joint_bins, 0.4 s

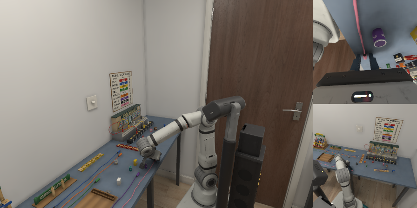R joints -51 -1 117 -31 89 -46, 334 161 16, 17 -61 -78, 97 25 1, 25. Torso joints 149. Base. Camera -205 836 622, 59 -76 -27, -79 -61 -1

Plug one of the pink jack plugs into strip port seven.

129 128 128 128 128 127 1 128 128 128 128
